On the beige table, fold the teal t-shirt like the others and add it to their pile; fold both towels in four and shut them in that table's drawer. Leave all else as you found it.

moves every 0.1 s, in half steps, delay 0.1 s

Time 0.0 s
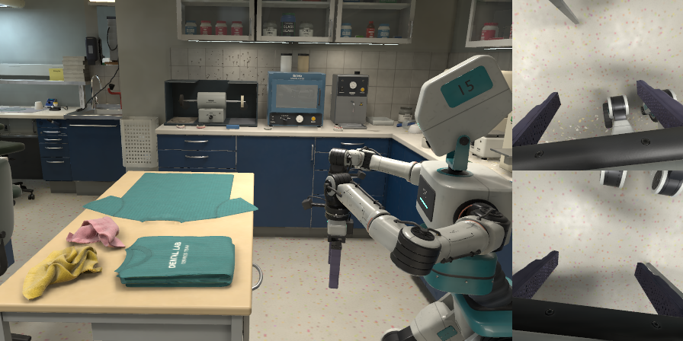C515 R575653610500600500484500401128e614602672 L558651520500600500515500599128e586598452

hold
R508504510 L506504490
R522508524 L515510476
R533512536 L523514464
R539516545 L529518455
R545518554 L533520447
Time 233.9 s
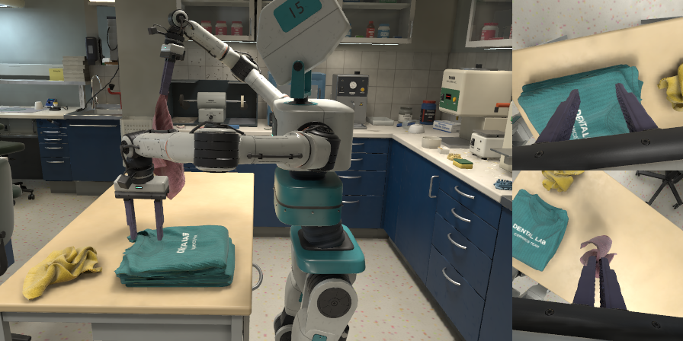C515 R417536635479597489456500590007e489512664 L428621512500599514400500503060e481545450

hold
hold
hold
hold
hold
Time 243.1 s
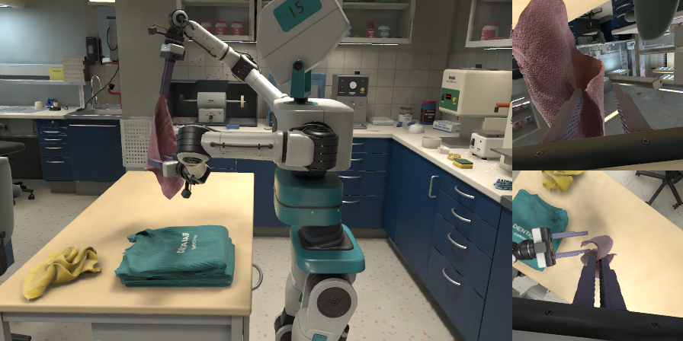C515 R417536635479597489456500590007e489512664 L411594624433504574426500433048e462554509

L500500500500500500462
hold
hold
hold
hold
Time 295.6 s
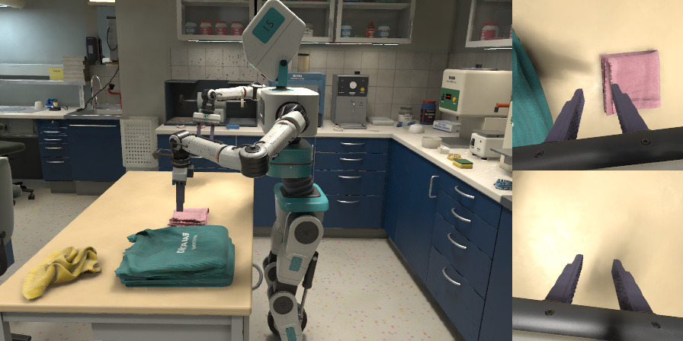C515 R438613755491597476400492503048e504547817 L433636615492597523493476597046e500577557

L473470454494474502500
L467466444494470502500
L469470444494470502500
L471472446494470502500
L471474448494470502503
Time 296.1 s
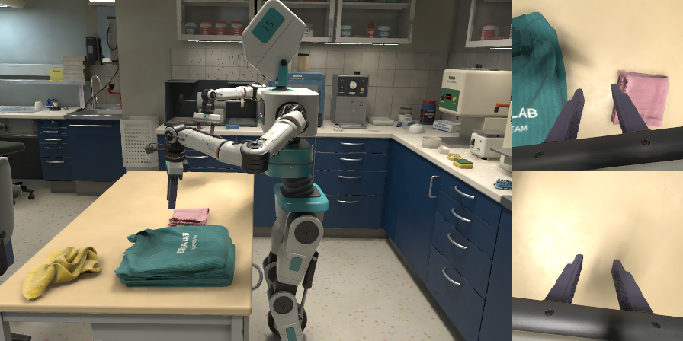C515 R438613755491597476400492503048e504547817 L426628603486598516470480593046e500574556

L469476448492470503500
L471480450492470503500
L471484450494470504500
L471486450494470502500
L471490450492470502500
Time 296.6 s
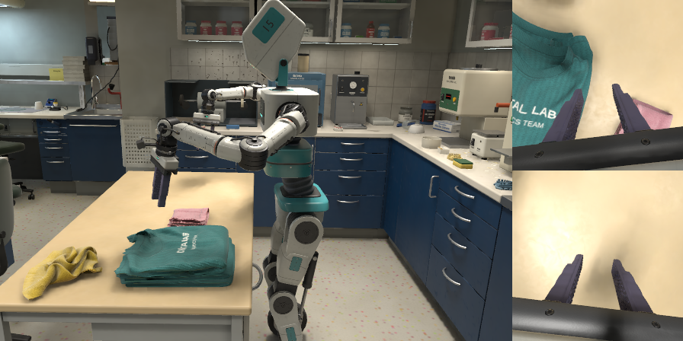C515 R438613755491597476400492503048e504547817 L418623588481598505445485582049e499571556

L471492452492470503500
L473494452494472504500
L473496452494472504500e486490505
L473498454494474506500
L473502454495476510500
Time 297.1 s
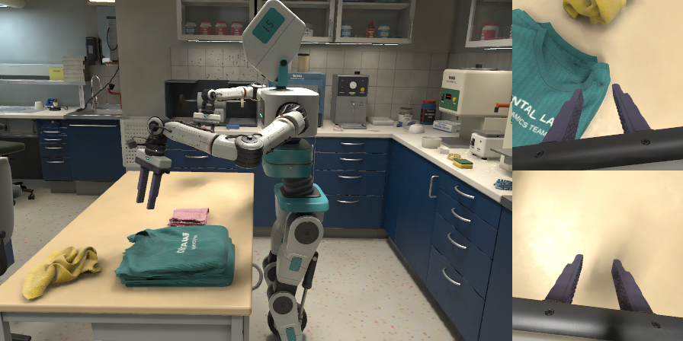C515 R438613755491597476400492503048e504547817 L410621575479597493424488564049e495570558

L473504456495478510500
L473506454495478510500
L473510456495478510500
L475512458495478510500
L475514458495478512500
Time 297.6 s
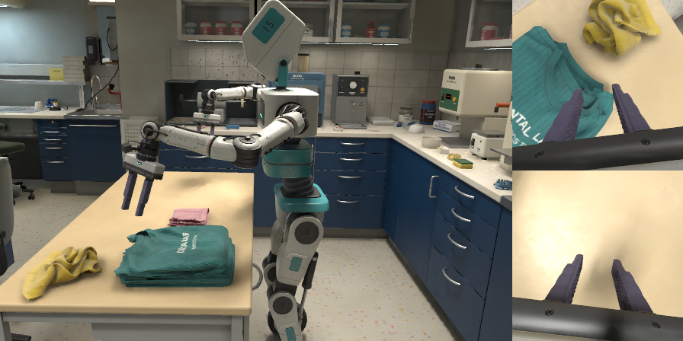C515 R438613755491597476400492503048e504547817 L402623563473595484414483547049e494570559

L475516458495478512500
L475520458495478510500
L474522460495478510500
L474526460495478510500
L474528460495478512500
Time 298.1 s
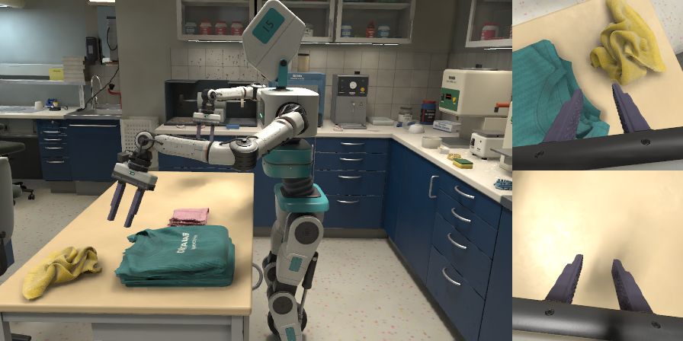C515 R438613755491597476400492503048e504547817 L395628551468591474407476529049e492573561

L474530462495478512500
L478528465497480510500
L487518479498488506500
hold
hold
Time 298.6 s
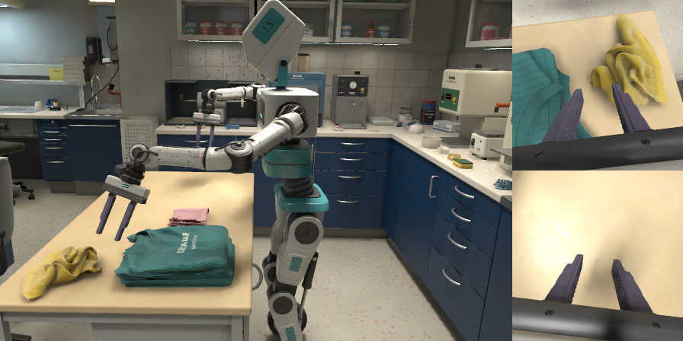C515 R438613755491597476400492503048e504547817 L390635543466588467406469514049e488576565

L500500500
L500500500500502500500
L500500500496512496500
L500500498493522492500
L502502498491528491500
L502504498491530491497
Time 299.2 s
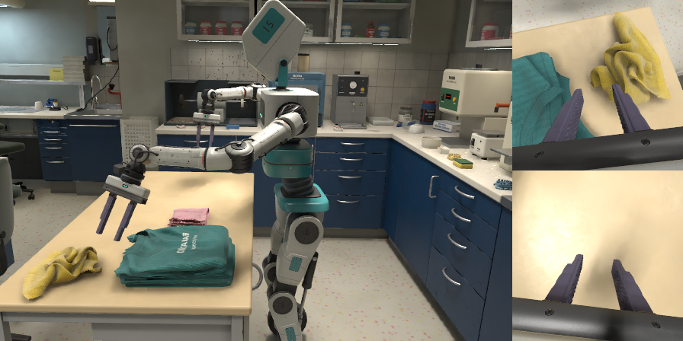C515 R438613755491597476400492503048e504547817 L390634543466588467407473523049e488576564

L502506498491528491500e502492494
L502504496491528491500
L502504496491528489500
L500506498491528489500
L498508498491528491500
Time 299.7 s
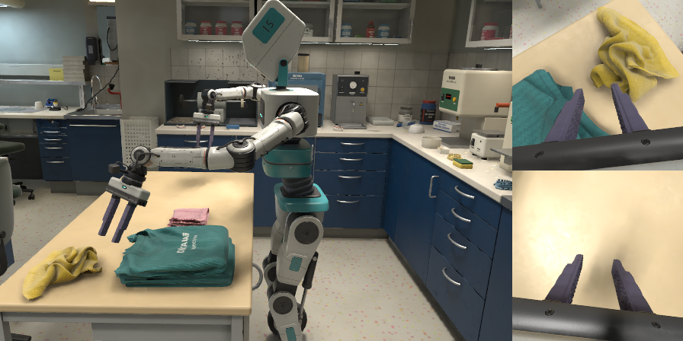C515 R438613755491597476400492503048e504547817 L391636542465588468415484550046e490574563

L500508498491528491500
L502510496491528491500
L500510496491528491496
L498510496491528491500
L498510496491528489495
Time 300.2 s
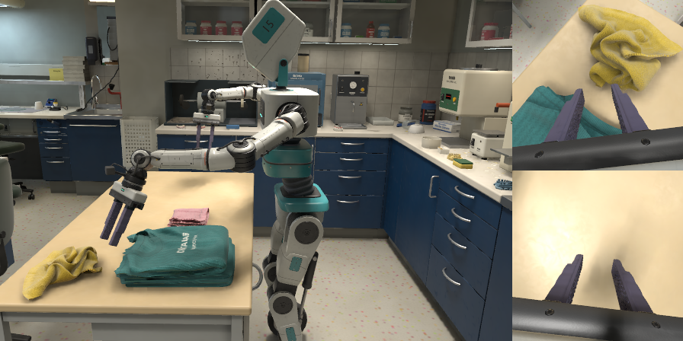C515 R438613755491597476400492503048e504547817 L391638541464588470431497573046e490575563

L500510496491528489500
L500510496491528491500
L500512496491528491500
L498514496491528491500
L496514496496526496500
